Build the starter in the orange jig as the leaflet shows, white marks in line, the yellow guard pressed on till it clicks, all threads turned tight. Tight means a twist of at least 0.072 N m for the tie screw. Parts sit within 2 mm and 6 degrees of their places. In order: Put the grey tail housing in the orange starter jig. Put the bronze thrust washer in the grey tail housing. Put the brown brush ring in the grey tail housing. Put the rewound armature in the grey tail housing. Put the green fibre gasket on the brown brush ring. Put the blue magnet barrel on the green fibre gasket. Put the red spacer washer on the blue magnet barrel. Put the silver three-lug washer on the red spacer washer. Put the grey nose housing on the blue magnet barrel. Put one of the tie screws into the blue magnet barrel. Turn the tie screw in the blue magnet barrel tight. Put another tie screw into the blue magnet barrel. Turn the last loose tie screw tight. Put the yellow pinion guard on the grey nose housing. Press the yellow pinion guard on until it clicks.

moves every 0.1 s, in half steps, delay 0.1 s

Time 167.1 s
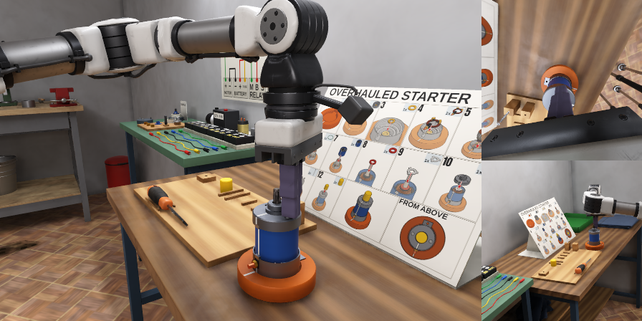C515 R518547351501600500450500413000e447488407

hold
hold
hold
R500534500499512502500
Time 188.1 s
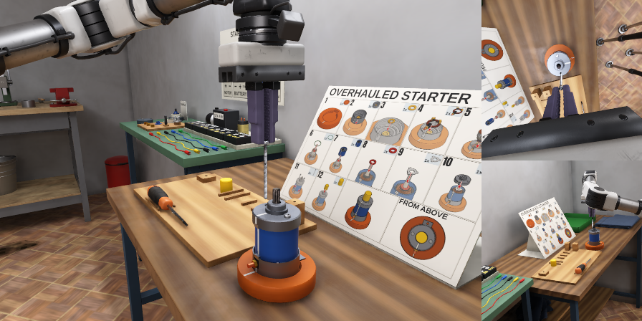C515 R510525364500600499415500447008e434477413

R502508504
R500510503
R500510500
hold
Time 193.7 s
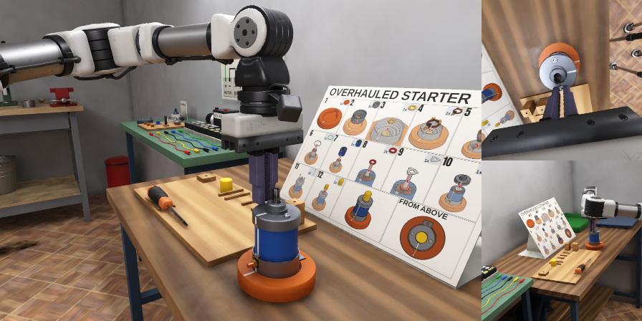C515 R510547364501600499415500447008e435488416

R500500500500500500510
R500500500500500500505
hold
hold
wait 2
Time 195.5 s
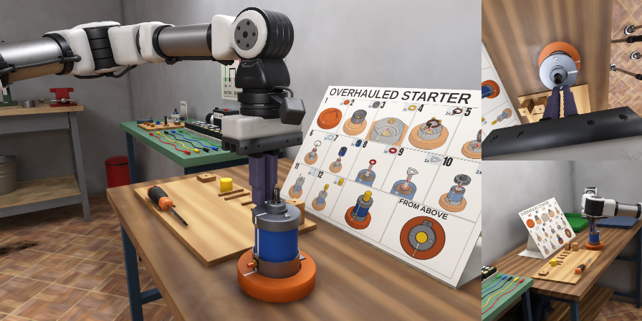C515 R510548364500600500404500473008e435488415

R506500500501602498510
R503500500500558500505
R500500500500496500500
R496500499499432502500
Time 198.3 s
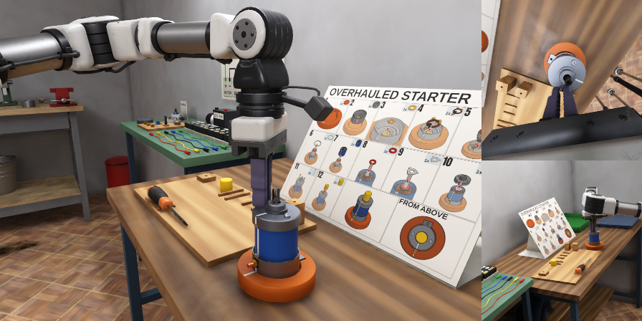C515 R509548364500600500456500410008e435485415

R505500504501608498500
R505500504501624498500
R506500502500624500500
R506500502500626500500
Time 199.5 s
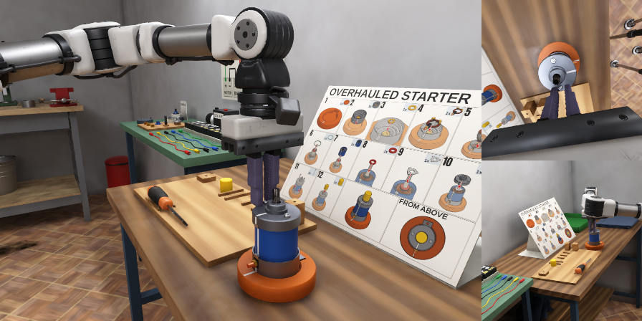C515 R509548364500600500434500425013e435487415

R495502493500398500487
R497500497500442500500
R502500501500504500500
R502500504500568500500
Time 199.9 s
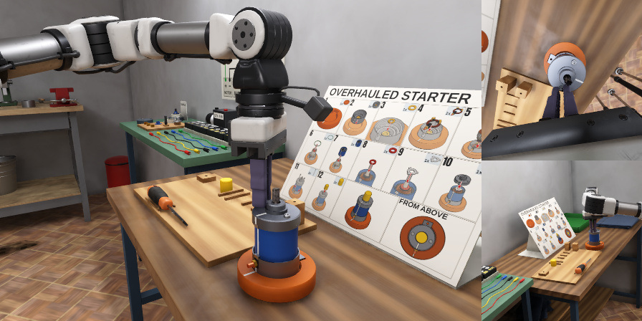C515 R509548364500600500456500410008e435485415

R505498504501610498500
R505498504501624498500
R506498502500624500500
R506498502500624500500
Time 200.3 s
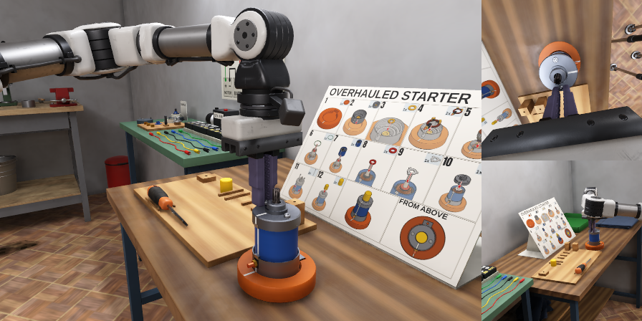C515 R510548364500600500407500463008e436489415

R506498500500602500510
R503498500500558500505
R498498499500496500500
R494500500500432500500
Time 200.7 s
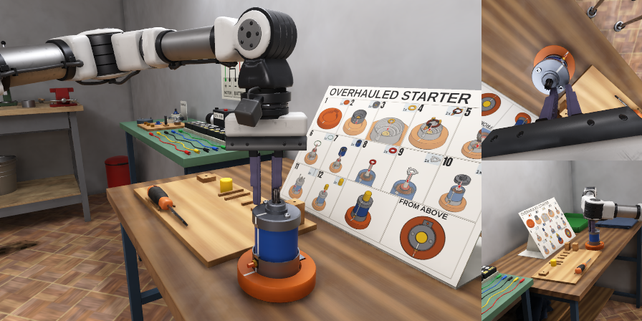C515 R511548364500600500400500504018e436490415

R493502499500392500500
R494500498500376500500
R495500496499374502500e494486500
R495500496499374502500
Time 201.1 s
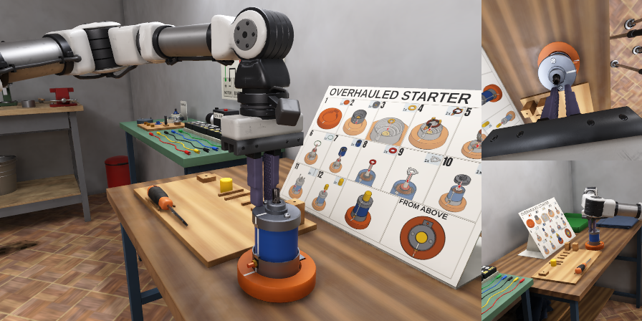C515 R509548364500600501427500432013e435487415

R497500495500400500487
R498500496500444500500
R500500497498478499500
hold
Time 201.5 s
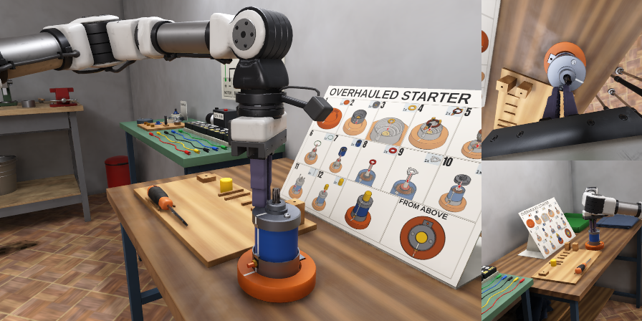C515 R509548363500600500466500406008e435485415

R500500500500500500500
hold
hold
R502500501500548500500
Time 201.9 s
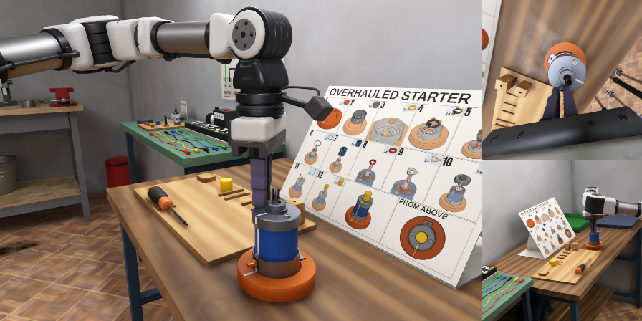C515 R509548363500600500467500406008e435485415

R505500504500598500500
R507500504501624498500
R507498504501626498500
R507498501501626498500
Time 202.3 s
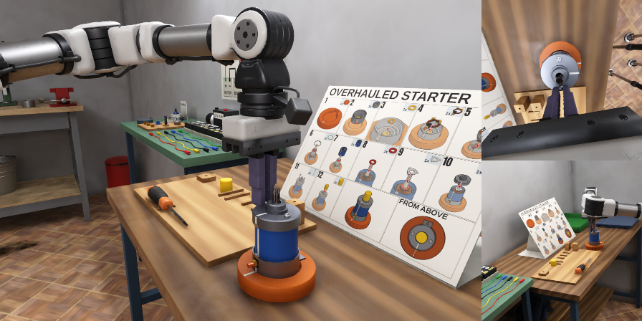C515 R510548364500600501407500463008e436488415

R507500501500618500510
R506498500500580500505
R501498498500530500500
R498498499498462499500
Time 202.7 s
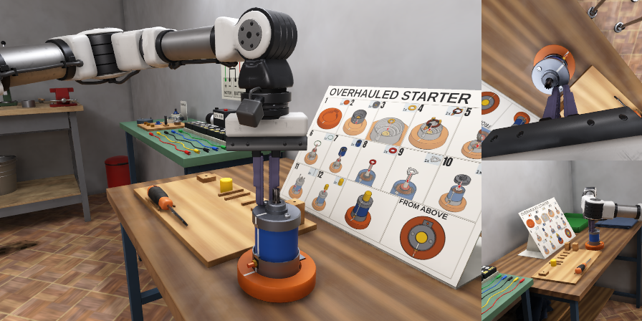C515 R511548364500600501400500506017e436490415

R494500498498408499500
R493502499499380502500e493488502
R494500498499376502500
R495500496499374502500
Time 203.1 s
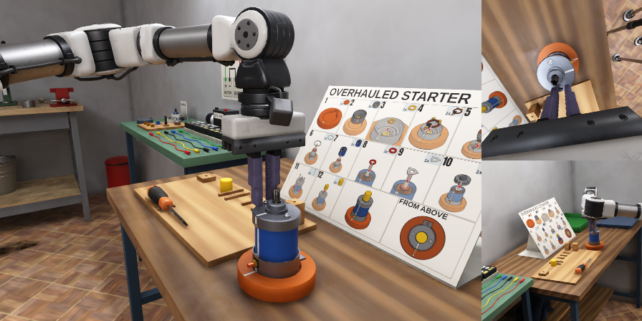C515 R510548364500600500420500441013e435488415

R494500495500382500487
R497500495500420500500
R498500499500470500500
R502500501500538500500
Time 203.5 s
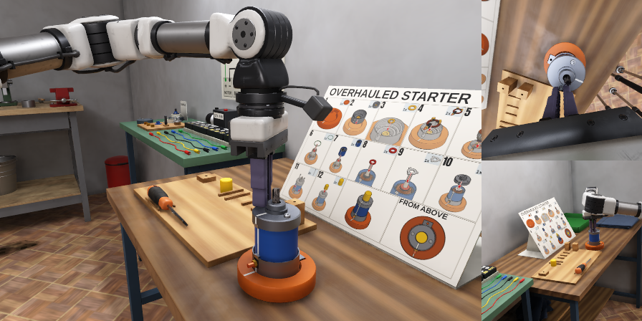C515 R509548363500600500464500407008e435484415

R502500504500590500500
R505500504500620500500
R505500504500624500500
R506500502501626498500
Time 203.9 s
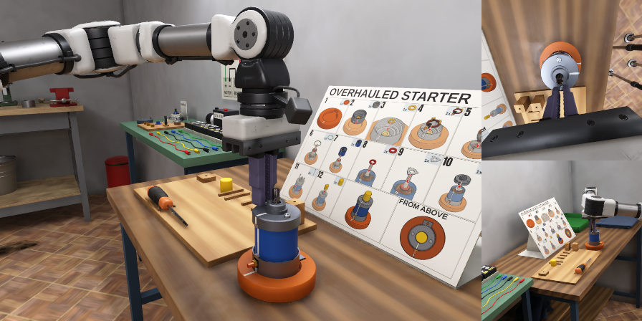C515 R510548364500600500412500453008e435488415

R507500501501618498510
R504500501500580500505
R503500500500530500500
R497500500500462500500e500502500
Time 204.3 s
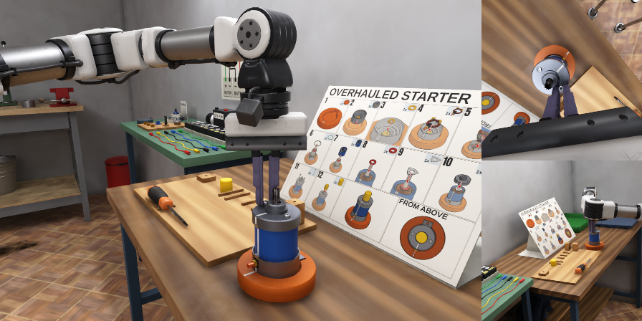C515 R511548364500600500400500508008e436490415

R496500499500410500500
R493500499499380502500
R494500498499374502500
R494500495500374500500
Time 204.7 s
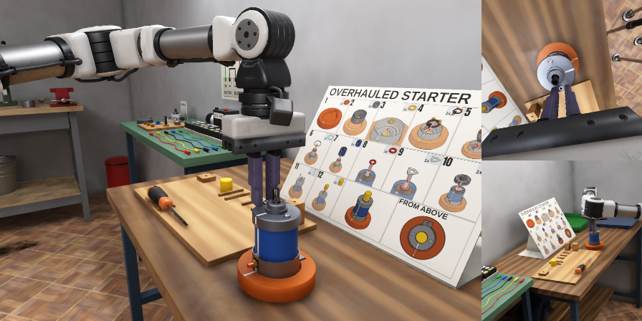C515 R510548364500600500420500440013e435488415

R495500493500382500487
R497500495500420500500
R498500499500470500500
R502500501500538500500
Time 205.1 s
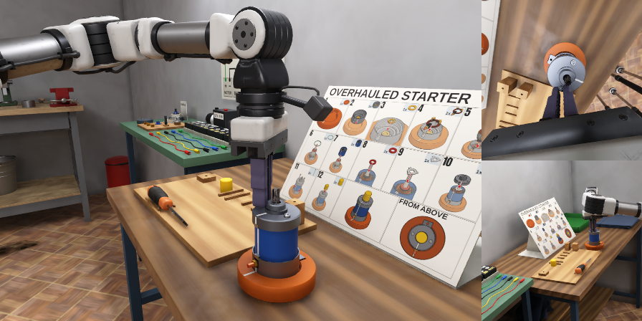C515 R509548363500600501462501407008e435485415

R502500504500592500500
R505500504500620500500
R505500504500624500500
R506500502500626500500
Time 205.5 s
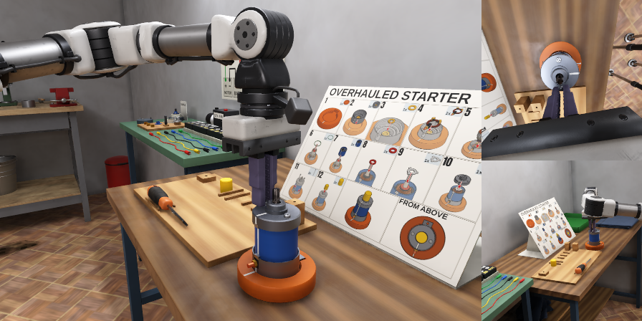C515 R510548364500600500407500463008e436488415

R506500502500618500510
R504500501501580498505
R503500500501530498500
R498500499500462500500
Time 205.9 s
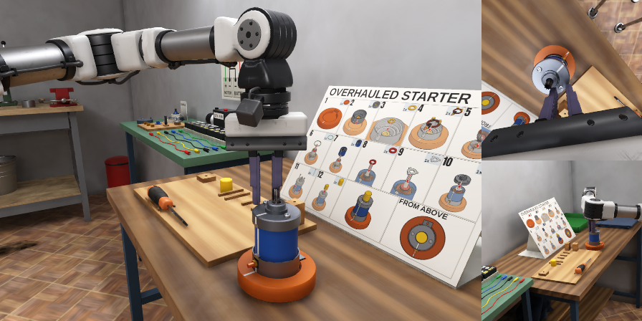C515 R511548364500600500400500506018e436490415

R494500500499410502500
R493500499499380502500e493488502
R494500498500374500500
R494500495500374500500
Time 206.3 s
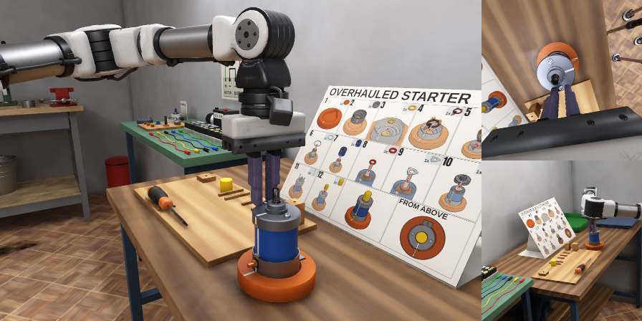C515 R510548364500600501427500432013e435488415

R495500493500382500487
R497500495497420500500
R500500497498470499500
R502500501500538500500
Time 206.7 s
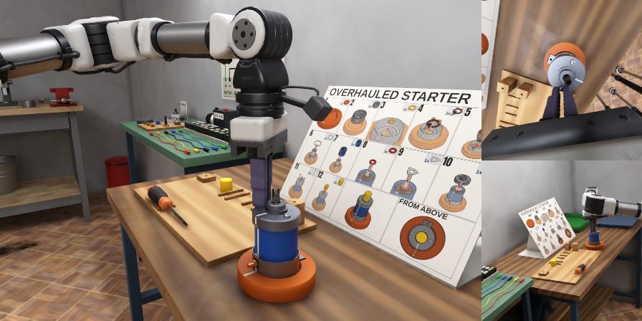C515 R509548363500600500464500407008e435485415

R502500504500592500500
R505500504500620500500
R505500504501624498500
R506500502501626498500
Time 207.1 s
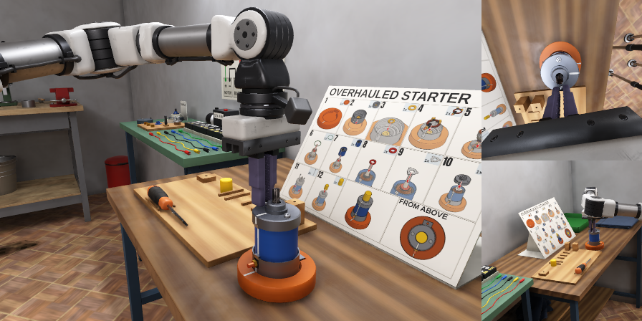C515 R510548364500600500412500453008e435488415

R507500501500618500510
R504500501500580500505
R503500500500530500500
R497500500500462500500
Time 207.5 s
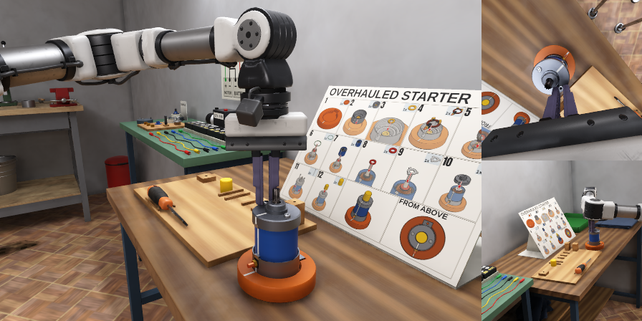C515 R511548364500600500400500508008e436490415

R496500499500410500500e497492500
R493500499500380500500
R493500496499374502500
R494500495499374502500
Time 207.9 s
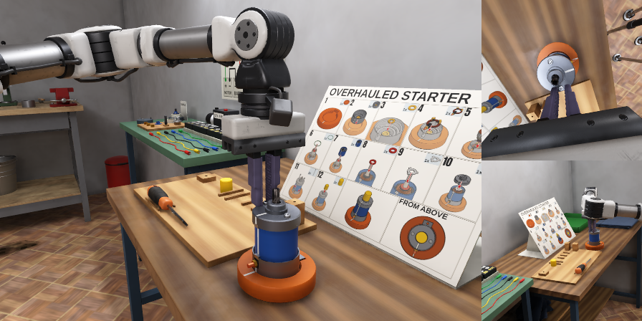C515 R510548364500600500420500440013e435488415

R497500495499382502487
R498500496500420500500
R500500497500462500500
hold
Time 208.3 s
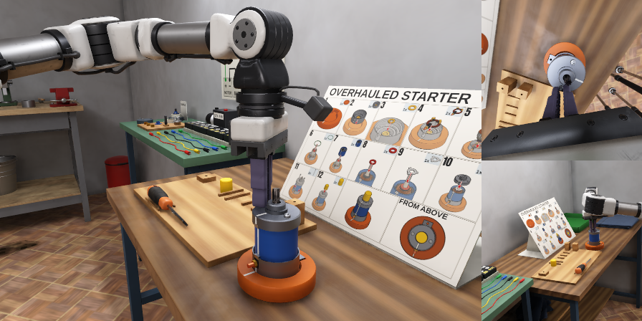C515 R509548363500600500466500406008e435485415

hold
R500500500
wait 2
R502500501500548500500
R502498504500596497500
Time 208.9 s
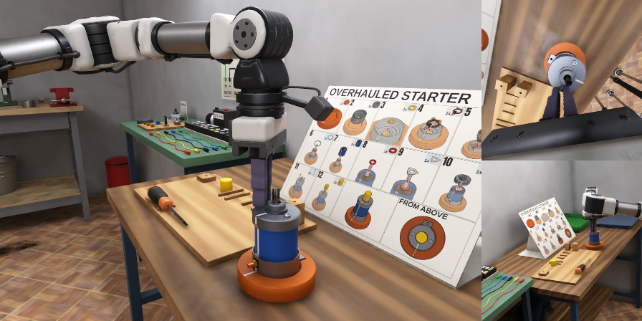C515 R509548363500600500457500410008e435485415

R505498504500624497500
R505498504501626498500
R506498502502626501500
R507498501500618500510
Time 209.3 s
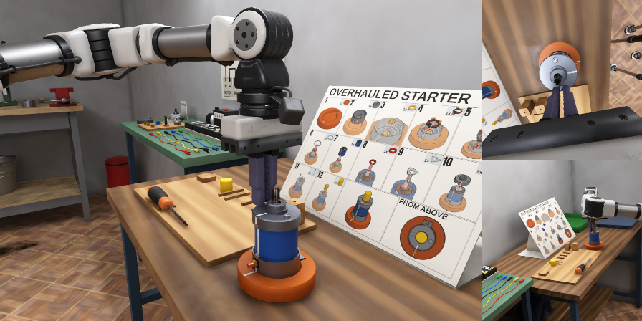C515 R510548364500600500404500474008e436489415

R504498501500580500505
R502498501500530500500
R497500500500462500500
R496502499500408500500e497494500
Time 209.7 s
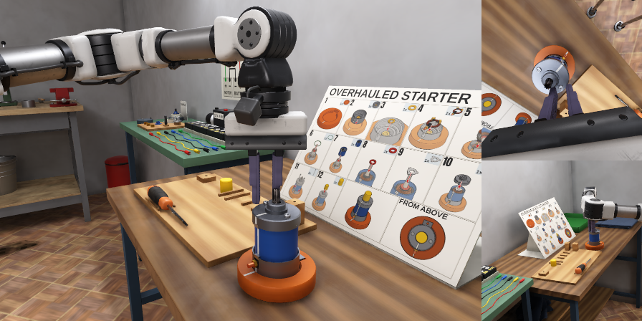C515 R511548364500600500400500506013e436490415

R494500498500380500500
R493500496499376502500
R494500495499374502500
R495500496500382500487
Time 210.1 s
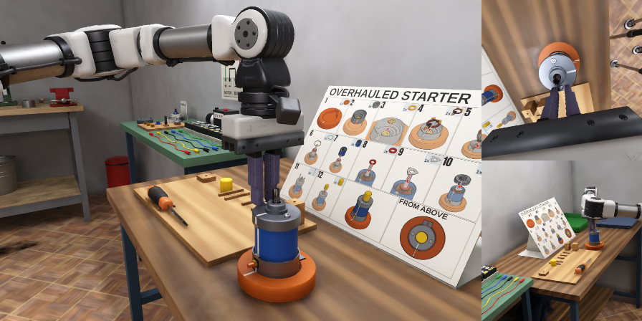C515 R509548364500600500426500432013e435487415

R498500496500420500500
R498500499498470499500
R502500501500538500500
R502500504500590500500
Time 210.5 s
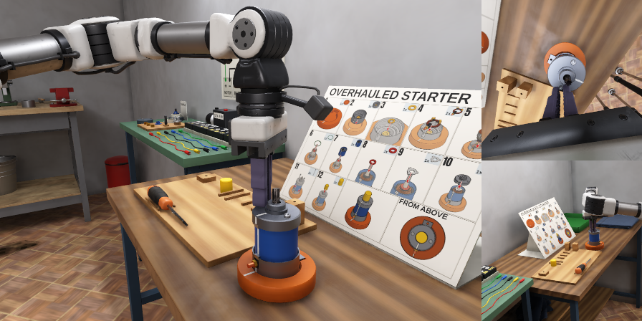C515 R509548363500600500462500407008e435486415

R503500505500620500500
R505500504501624498500
R506500502501626498500
R506500502501618498510
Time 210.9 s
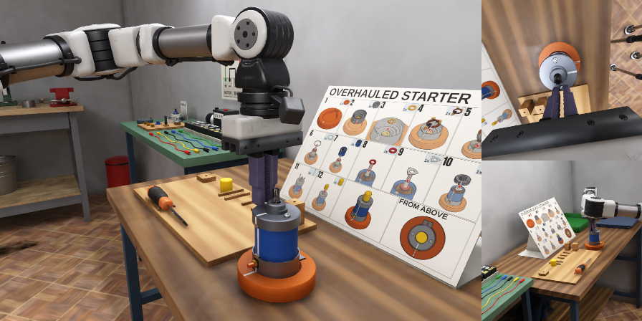C515 R510548364500600500407500463008e436489416

R504500501500580500505
R502500501500530500500
R497500500500462500500
R494500498500410500500
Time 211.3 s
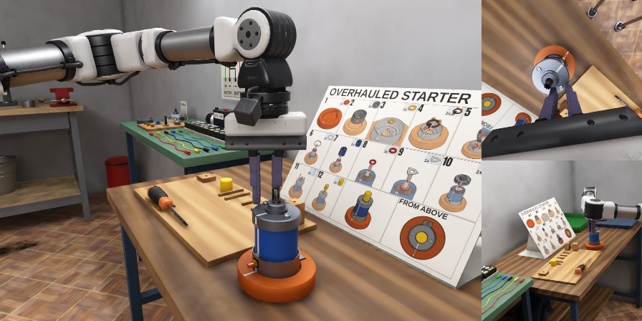C515 R511548364500600500400500506015e436490416

R494500498499380502500e498488499
R494500498499374502500
R495500496499374502500
R495500493500382500487
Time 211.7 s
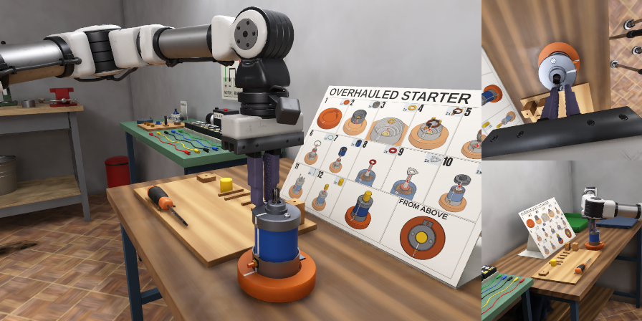C515 R509548364500600500434500424013e435487415

R497500495500420500500
R498500499500470500500
R502500501500538500500
R502500504500592500500
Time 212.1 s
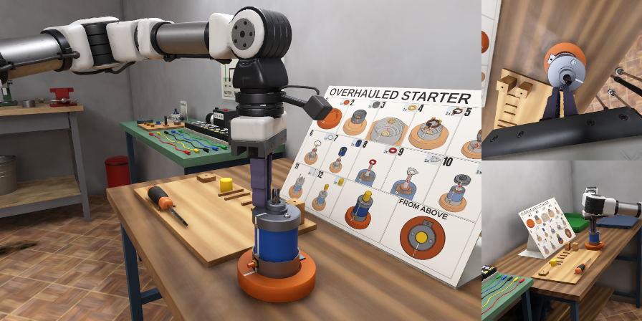C515 R509548363500600500462500407008e435485415

R505500504500620500500
R505500504500624500500
R506500502501626498500
R507500501501618498510
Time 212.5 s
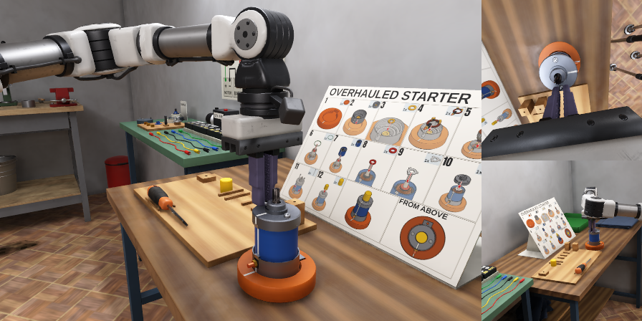C515 R510548364500600500407500463008e436489416

R504500501500580500505
R501500498500530500500
R497500500500462500500
R496500499500410500500e497494500
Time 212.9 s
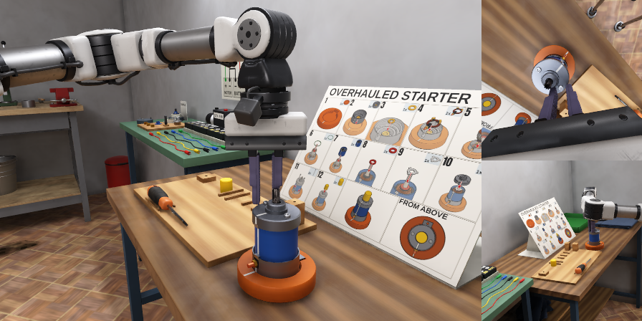C515 R511548364500600500400500506013e436490416

R493500499499380502500
R493500496499376502500
R494500495499374502500
R497500495500382500487
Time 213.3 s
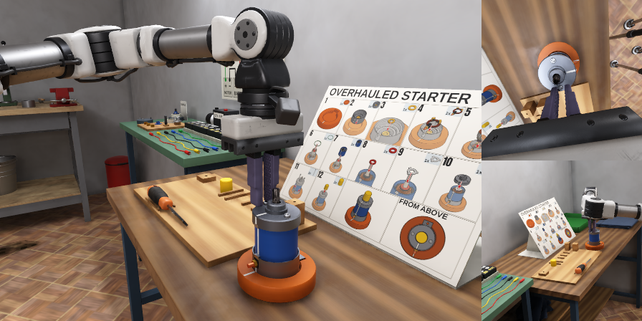C515 R509548364500600500434500425013e435487415

R497500497500420500500
R498500499500470500500
R499500502500538500500
R502500504500590500500
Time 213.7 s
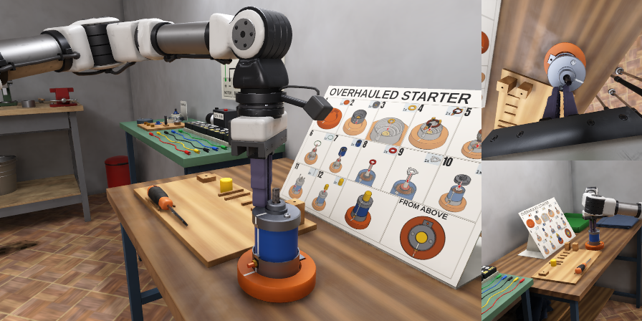C515 R509548363500600500456500410008e435486415

R503500505500620500500
R505500504500626500500
R506500502501626498500
R506500502501618498510
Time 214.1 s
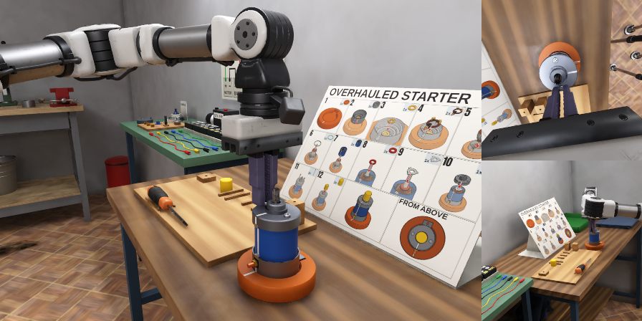C515 R510548364500600500407500463008e436490416

R504500501500580500505
R500500500500530500500
R497500500500462500500
R494500500500410500500
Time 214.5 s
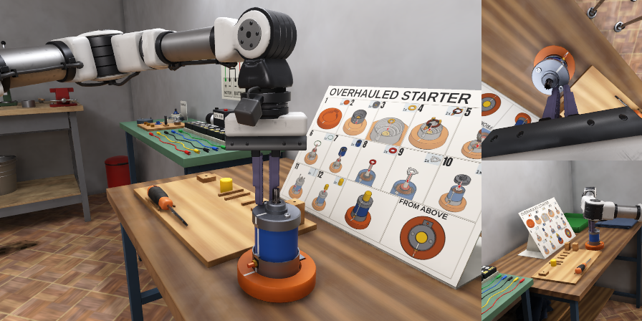C515 R510548364500600500400500506018e436491416

R494500498499380502500e498488499
R494498495499376502500
R494500495500376500500
R495500496500382500487
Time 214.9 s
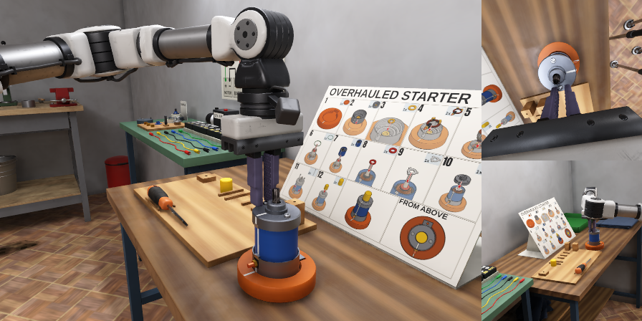C515 R509548364500600500426500432013e435487415

R497500497500418500500
R497500497499462502500
R498500499
hold
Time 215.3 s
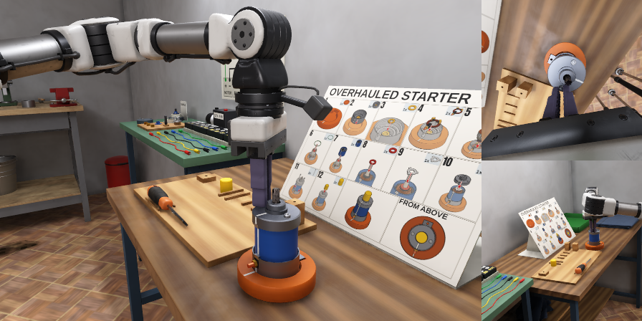C515 R509548363500600500466500406008e435485415

R498500499500500500500
hold
hold
hold
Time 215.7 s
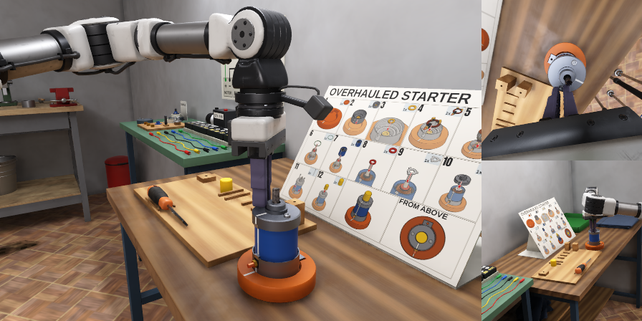C515 R509548363500600500467500406008e435485415

R500500503500550500500
R502500504500598500500
R503500505500624500500
R505500504500626500500
